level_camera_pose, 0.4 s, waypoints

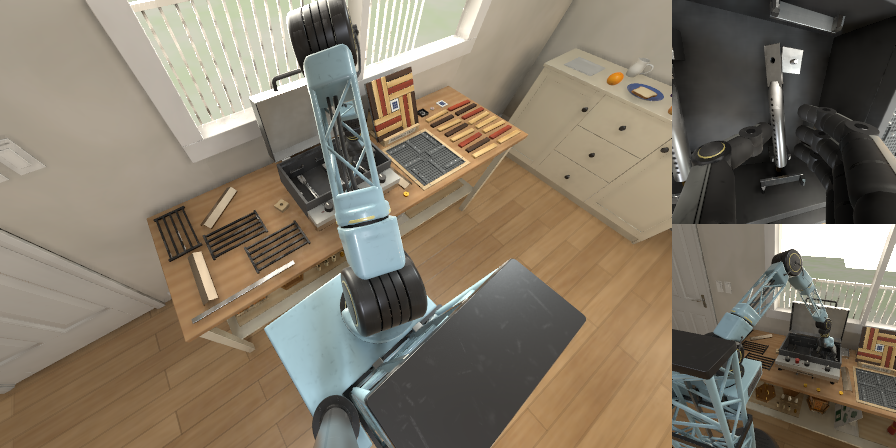R 113 845 877, 22 96 17, 76 -27 58, 31, tips 0 -28 176, 30 26 178, 0 26 178, -30 26 178. Base. Camera 955, 0 85 53, 100 0 0
R528711469522596517576473558031t500500500i500500500m500500500r500500500 B500500500

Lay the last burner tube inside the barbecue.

R526713467537588530564452560033t500499500i500501500m500501500r500501500
